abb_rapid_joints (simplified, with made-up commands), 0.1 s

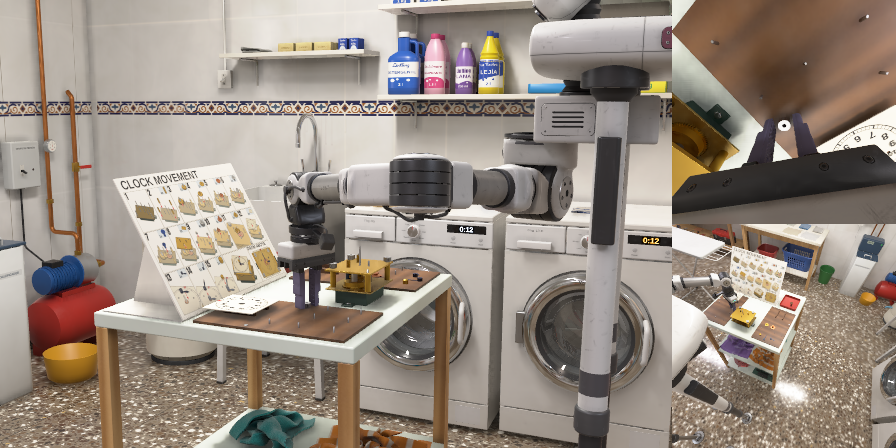R joints -74 97 94 117 86 83 -17, 663 118 15, 0 0 -100, 43 90 0, 25. Torso joints 624. Base. Camera 53 1456 403, 37 -91 -16, -93 -38 0
MoveAbsJ [-73.6,97.0,94.4,116.5,85.8,82.9,-17.1], v10, fine, tool0;
g_MoveTo 25.1;
Set_torso [623.7];
Set_base [0.0,0.0,0.0];

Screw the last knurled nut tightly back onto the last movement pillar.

MoveAbsJ [-73.6,97.0,94.5,116.4,85.9,82.9,-16.9], v10, fine, tool0;
g_MoveTo 0.1;
Set_base [0.0,-0.2,0.0];
